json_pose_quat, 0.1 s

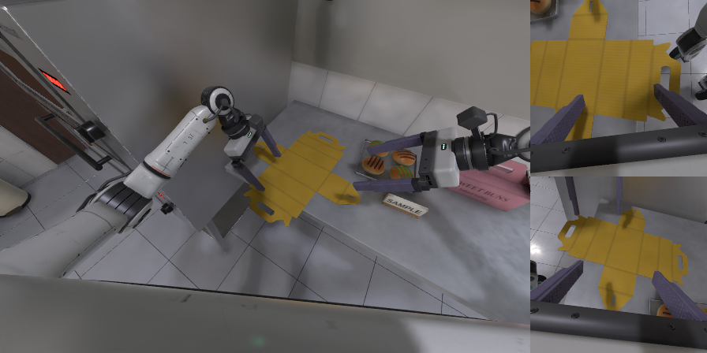R 469 -239 162, 35 62 -70, 89 -45 6, 128. L 507 24 76, -3 -48 -88, -94 32 -14, 128. Base. Camera 144 6 524, 60 5 -80, 8 -100 0
{"right": {"position": [0.469, -0.239, 0.162], "rotation": [0.181, -0.779, -0.493, -0.342], "gripper": 0.128}, "left": {"position": [0.507, 0.024, 0.076], "rotation": [0.154, 0.549, -0.799, 0.192], "gripper": 0.128}, "base": [0.000, 0.000, 0.000]}

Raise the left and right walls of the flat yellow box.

{"right": {"position": [0.478, -0.236, 0.127], "rotation": [0.149, -0.814, -0.487, -0.278]}, "left": {"position": [0.538, 0.027, 0.071], "rotation": [0.153, 0.565, -0.796, 0.154]}}
